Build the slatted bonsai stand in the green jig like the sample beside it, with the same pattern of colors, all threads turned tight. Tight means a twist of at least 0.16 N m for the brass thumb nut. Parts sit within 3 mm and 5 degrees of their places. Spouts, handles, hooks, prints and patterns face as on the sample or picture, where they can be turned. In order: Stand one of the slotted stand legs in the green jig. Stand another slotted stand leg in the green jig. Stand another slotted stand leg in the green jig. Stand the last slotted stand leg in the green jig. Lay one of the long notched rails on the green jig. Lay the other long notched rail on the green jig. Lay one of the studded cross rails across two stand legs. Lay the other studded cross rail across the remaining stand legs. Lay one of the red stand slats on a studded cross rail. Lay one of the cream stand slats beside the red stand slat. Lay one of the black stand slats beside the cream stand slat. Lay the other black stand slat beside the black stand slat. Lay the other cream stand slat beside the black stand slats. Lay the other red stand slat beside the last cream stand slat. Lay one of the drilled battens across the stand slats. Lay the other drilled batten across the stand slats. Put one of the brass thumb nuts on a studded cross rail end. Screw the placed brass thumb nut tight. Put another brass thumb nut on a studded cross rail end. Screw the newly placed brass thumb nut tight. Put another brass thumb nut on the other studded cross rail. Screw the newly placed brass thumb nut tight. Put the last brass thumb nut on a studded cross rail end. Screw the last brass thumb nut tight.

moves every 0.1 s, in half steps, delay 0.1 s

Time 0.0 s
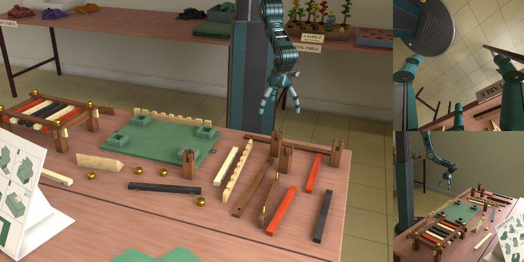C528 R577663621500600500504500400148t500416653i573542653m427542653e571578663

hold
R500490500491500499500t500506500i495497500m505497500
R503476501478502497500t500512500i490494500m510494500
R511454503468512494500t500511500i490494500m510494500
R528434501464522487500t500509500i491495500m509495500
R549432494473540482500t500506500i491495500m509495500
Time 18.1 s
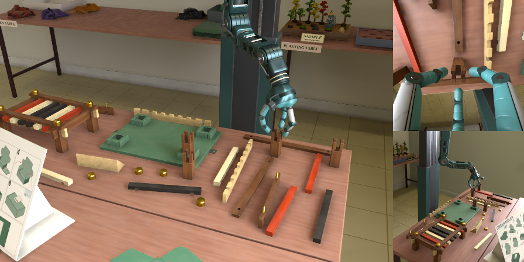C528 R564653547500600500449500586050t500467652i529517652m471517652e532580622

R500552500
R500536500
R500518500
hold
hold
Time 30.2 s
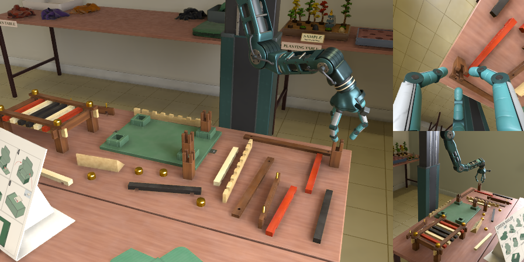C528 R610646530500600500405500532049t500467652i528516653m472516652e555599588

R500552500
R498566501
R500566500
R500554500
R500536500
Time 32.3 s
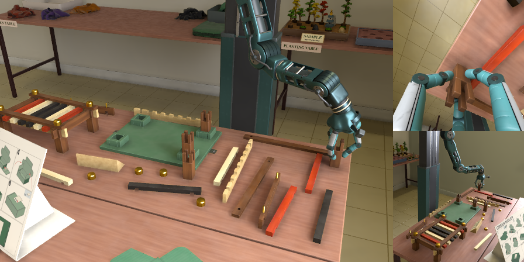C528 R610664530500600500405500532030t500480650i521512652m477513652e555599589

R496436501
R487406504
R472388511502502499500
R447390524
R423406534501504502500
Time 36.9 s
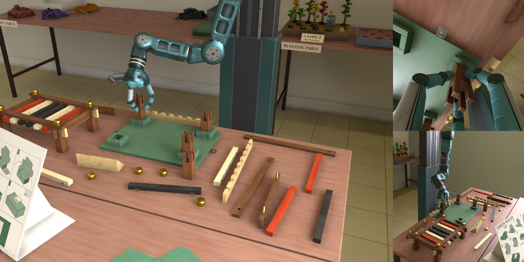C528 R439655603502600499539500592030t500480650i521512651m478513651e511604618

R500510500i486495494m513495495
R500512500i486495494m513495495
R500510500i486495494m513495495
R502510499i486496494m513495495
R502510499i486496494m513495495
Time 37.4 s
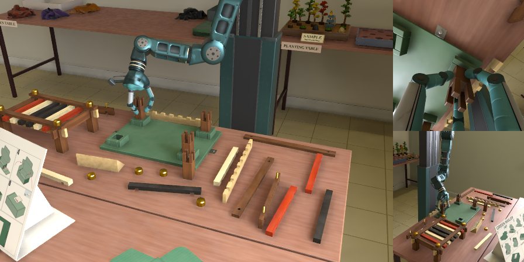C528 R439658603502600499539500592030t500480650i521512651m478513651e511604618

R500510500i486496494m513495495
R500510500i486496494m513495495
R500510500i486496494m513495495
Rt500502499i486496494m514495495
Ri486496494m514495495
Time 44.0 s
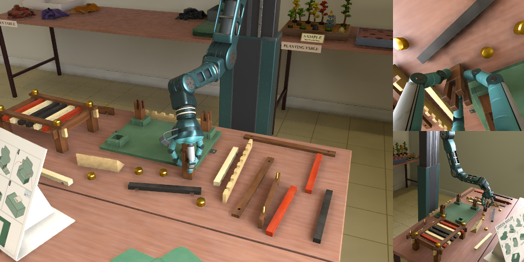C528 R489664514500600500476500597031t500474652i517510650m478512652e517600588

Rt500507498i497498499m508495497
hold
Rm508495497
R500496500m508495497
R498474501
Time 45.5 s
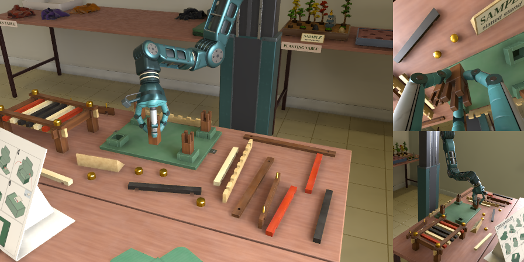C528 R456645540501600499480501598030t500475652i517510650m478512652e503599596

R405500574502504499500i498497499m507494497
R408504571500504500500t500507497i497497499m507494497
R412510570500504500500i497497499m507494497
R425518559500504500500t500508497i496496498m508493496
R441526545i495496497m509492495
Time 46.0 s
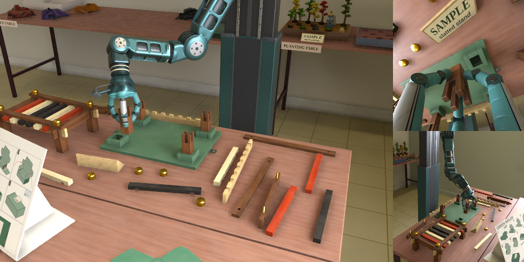C528 R430646559502600499484501599031t500475652i518510651m478513652e487591601

R463530529501502502500t500510496i494495496m510491495
R482530515i493495497m511491495
R495518504t500509497i496496498m508492496
Rt500507497i498497499m506493497
Ri498497499m506493497
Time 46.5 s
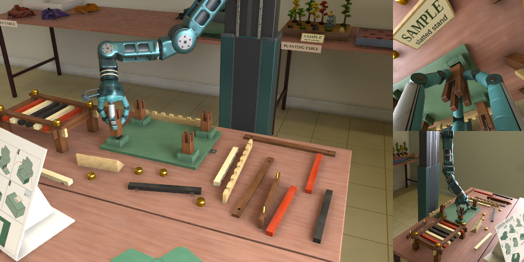C528 R423653565501600499485501599030t500475652i517510650m478512652e483589602

Ri498497499m506493497
Ri498497499m506493497
R502504499501502502500i498497499m506493497
R504508501501502504500i498497499m506493497
R504508501i497497499m506493497
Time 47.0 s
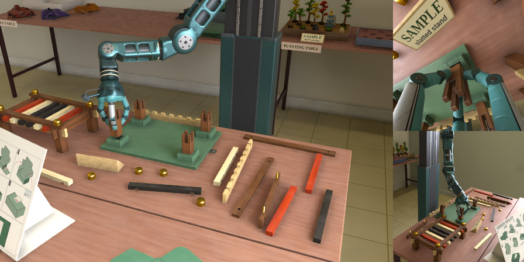C528 R424653564501600499486501599031t500475652i518510651m478513652e484589602

R502506499i497496499m506493497
R500508500i497496498m506493497
R500508500i497496498m506493497
R500508500i498496498m506493497
R499508498i498497498m506493497
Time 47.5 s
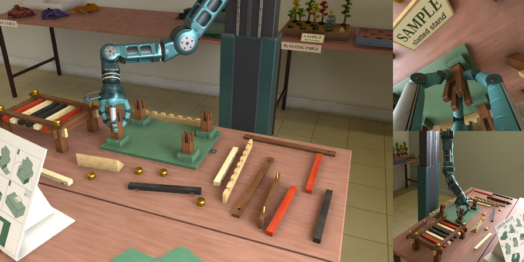C528 R424656565500600500486500599031t500475652i517510651m478513652e484590602

R500510500i498497499m506493497
R500510500i498497499m506493497
R500510500i498497499m506493497
R500510500i498496499m506493497
R500510500i498496499m506493497
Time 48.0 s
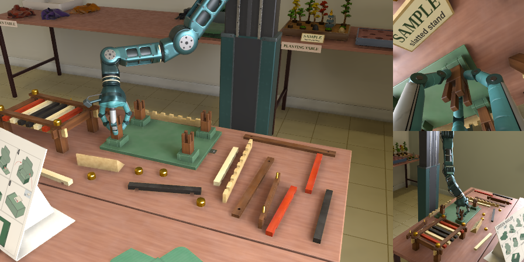C528 R424659565500600500486500599031t500475652i518510650m478513652e484589602

R500510500i498496499m506493497
R500510500i498496498m506493497
R500508500i498496498m506493497
R500506500i498496498m506493497
Ri498497499m506492497
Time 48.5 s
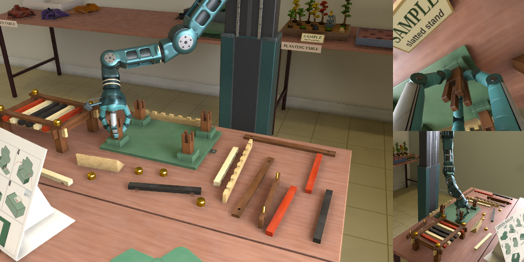C528 R424661565500600500486500599031t500475652i517510650m478513652e483589601

Rt500508497i497496498m507491496
Rt500510497i495495498m509490496
Rt500508497i496495498m507492496
Rt500503499i499498499m503497499
Rt500499500i501500500m499500500
R502502499t500498500i502501500
Rt500498500i502501500m499501500
Rt500498500i503502500m498501500
Rt500497500m497502500
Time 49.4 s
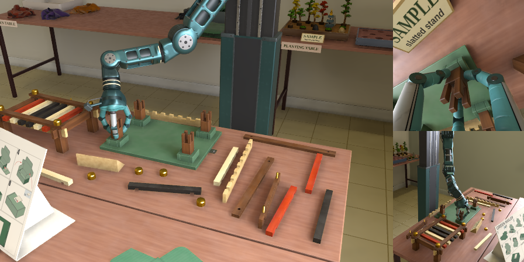C528 R424661565500600500486500599035t500472652i519511650m476514652e483589601

Rt500498500m498501500
Ri504502501m498501500
Rt500499500i505503502
Ri505503502
hold
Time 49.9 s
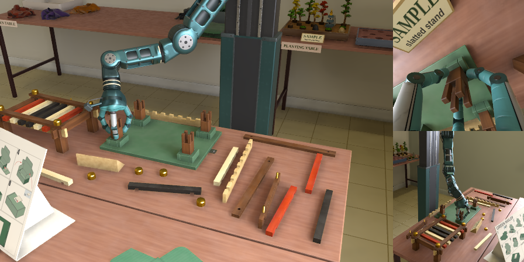C528 R424661564500600500486500599043t500470652i524514651m474515652e483589601

hold
hold
R500474500
R500450500
R500436500i501501500
R500432500
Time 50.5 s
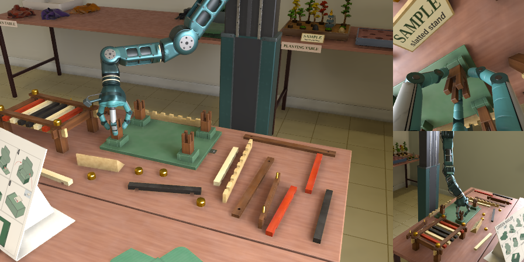C528 R424656564499600500486500599045t500469652i526515652m473515652e484590602

R500442500
R500460500
R500480500
hold
hold
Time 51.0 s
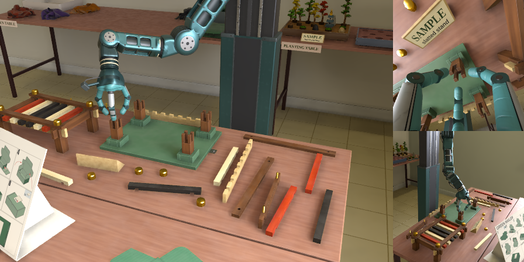C528 R424643565499600500486500599045t500469652i527516652m473515652e485590602

R522492490500494500500t500502500i498499500m502499500
R548486480500486500500t500504500i496498500m504498500
R578488468500478500500
R598494459500472500500t500504500i496498500m504498500
R609498455500468500500t500503500i496498500
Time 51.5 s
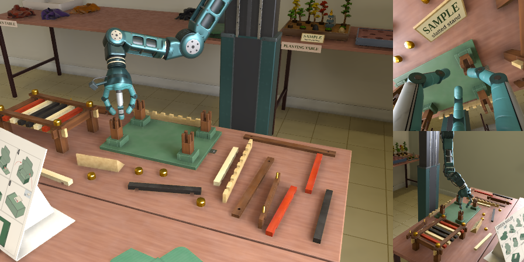C528 R436641559499600499474500597038t500473652i524514652m477513652e494596600

R611498454501466497500i496498499m504498499
R611500452501466497500i499500500m501499500
R609502453499466498500t500502500i498499499m503498499
R611500454499466498500t500506498i493496497m507496497
R611500454500466500500t500501500i499500500m501499500
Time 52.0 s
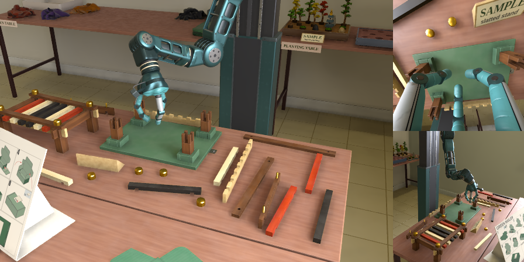C528 R464641548499600500448500585031t500476652i521512652m480512652e507601599

R611500452500468500500t500498501i502501502m497502502
R611500452499468498500
R611500454499466498500i502501501
R609502455499466498500
R609506455501468497500
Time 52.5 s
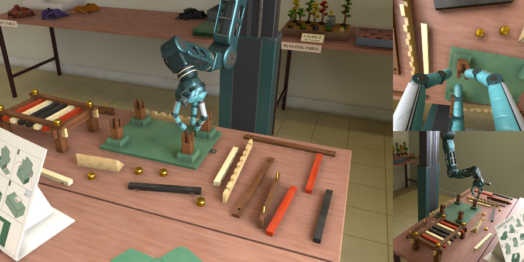C528 R494640536499600500424499564031t500476652i520512653m479512653e519603597

R609512453501468497500
R603526455499468498500
R592544461497472499500
R566558471497480499500
R539564483499488498500
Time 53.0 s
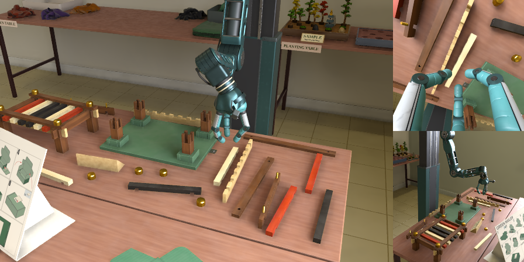C528 R525648523499600500407499537032t500476652i521512652m479512653e527603592

R514556491
R501542497
R498522501
R500506500
R500500500
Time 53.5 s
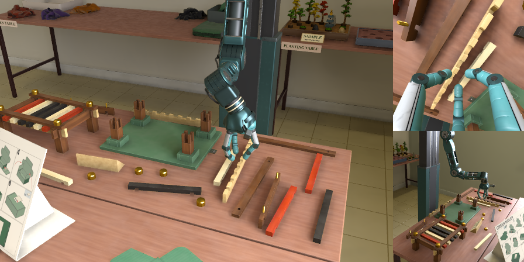C528 R528659522500600501406500534032t500476652i521512652m479512653e527603592

hold
R500502500
R500518500
R503534501500498500500
R502544499
R500544500
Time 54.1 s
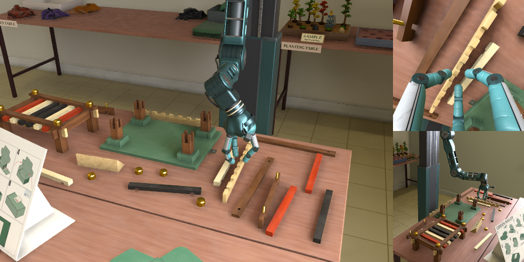C528 R528664522500600501406500534032t500476652i521512652m479512653e527603591

R500536500
R500524500
R500512500
hold
hold
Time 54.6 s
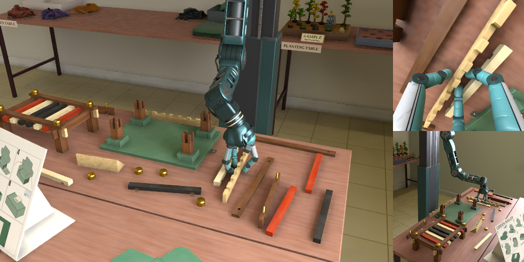C528 R528671522500600500406500533032t500476652i521512652m479512653e527603591

Rt500503500i498499500m503498499
Rt500508500i493496500m508495499
Rt500503500i498499500m503499499
Rt500505498i493496497m507496497
Rt500504500i497498500m503498500
hold
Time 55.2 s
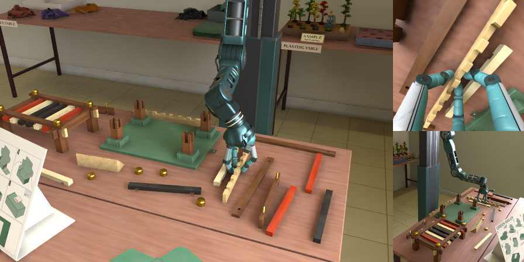C528 R528671522500600500406500533020t500481652i516509652m485509651e527603591

Rt500498500i498499501m497502501
Rt500502499i499499499m501499499
Rt500506497i494496496m506496497
Rt500511496i489494494m512493495
Rt500511495i488493493m512493494
hold
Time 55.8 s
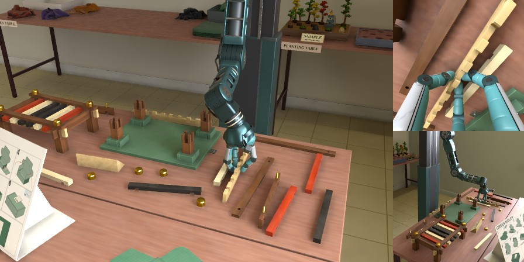C528 R528671522500600500406500533010t500483652i510506650m490506650e527603591

hold
R500474500i493496496
R498446501498502501500
R489416504500508500500
R478398510500514500500
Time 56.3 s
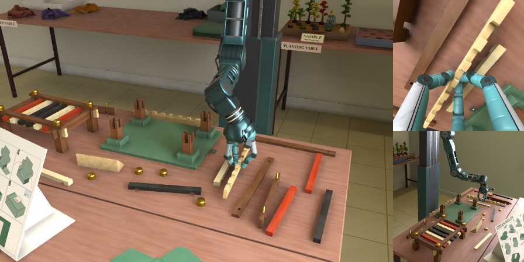C528 R528664522500600500406500535008t500483652i508505649m492505650e527603593

R458398518499526498500
R438412529501540497500
R425436534501548497500
R419460535499552498500
R418480538500552500500
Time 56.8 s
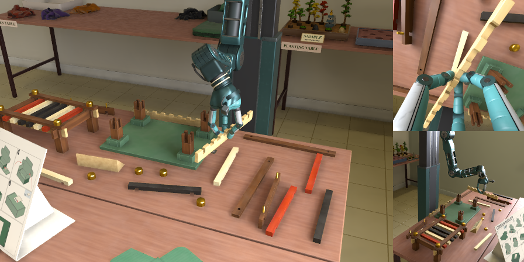C528 R515642527501600499420502559008t500483652i508505649m492505650e525604597

R419492535500552500500
R419498535498554501500
R419500535498554501500
R419498535498552501500
R419500535498552501500
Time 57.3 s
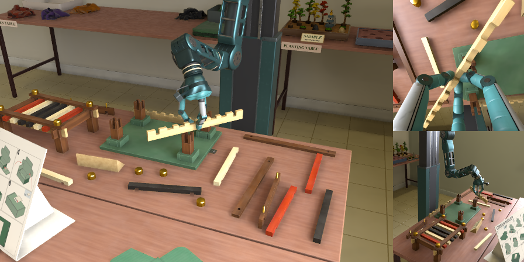C528 R491639538501600496463504593008t500483652i508505649m492505650e523605604

R419502535498552501500
R419502535498552501500
R421500535498552501500
R425502534498550501500
R434504529499542503500
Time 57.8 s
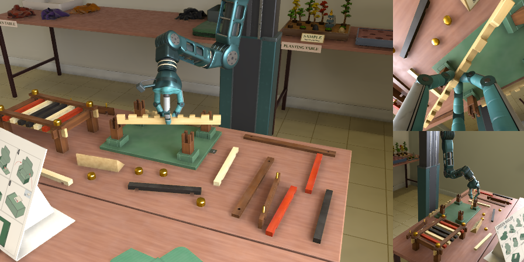C528 R469639548500600494512506599008t500483652i508505649m492505650e520605607

R445506525499536503500
R461512517501526502500
R476514510501516502500
R489510504
hold
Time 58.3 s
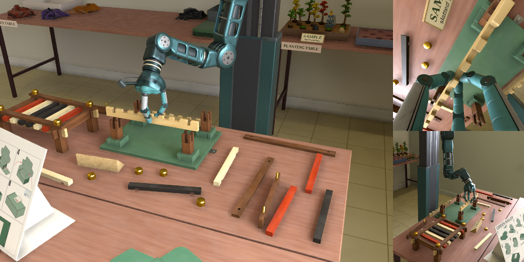C528 R457642553498600494537507593008t500483652i508505649m492505650e518605607

hold
hold
R501502502
R499506504498502501500
R499508504
R501508502497500499500
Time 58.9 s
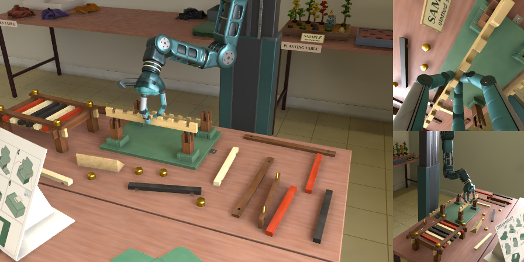C528 R457643553497600493537508592008t500483652i508505649m492505650e519605608

R500508500
R500508500
R500506500
R502506499
R503508501
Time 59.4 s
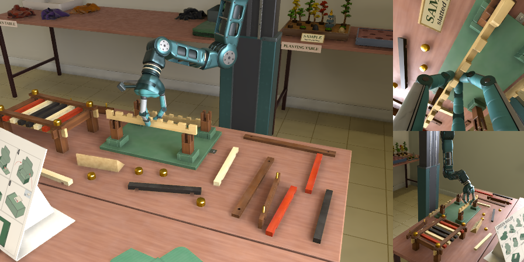C528 R457645553498600492537508593008t500483652i508505649m492505650e519605608

R501510502
R500510500
R500510500
R500510500
R500510500
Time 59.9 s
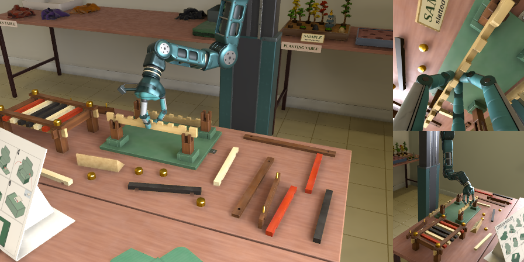C528 R457648553498600492537508593008t500483652i508505649m492505650e520605608

R500508500
R500508500
R500510500
R500510500
R500508500
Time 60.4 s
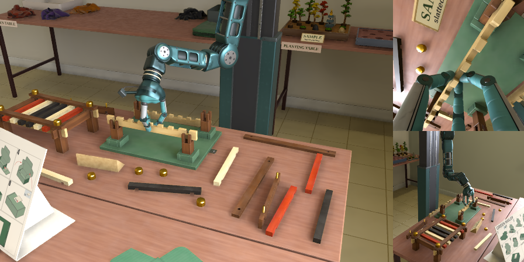C528 R457650553498600492537508593008t500483652i508505649m492505650e520605609

R500508500
R502510499
hold
R500502500
hold
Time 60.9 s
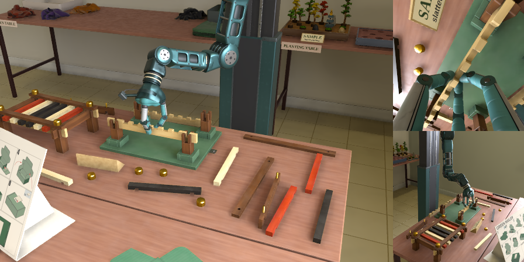C528 R457653553497600492537508593008t500483652i508505649m492505650e521605609

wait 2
R499500498t500508496i498499498m502499498
Rt500501499i505503502m495503502
Rt500497500i509505503m491505503
Ri510506503m490506503
Ri508504502m492504502
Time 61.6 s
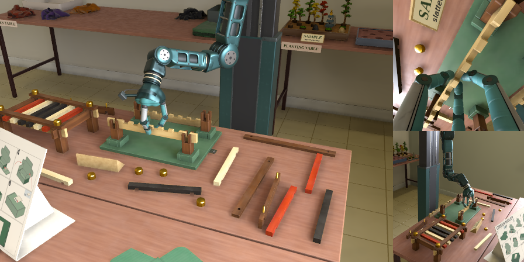C528 R457653553498600492537508593018t500481652i514508651m486508651e520605609

R500494500t500498500
R501470502t500496500i503502500m497502500
R502448512i502501500
R511450553502500499500t500498500
R523466600504500499500
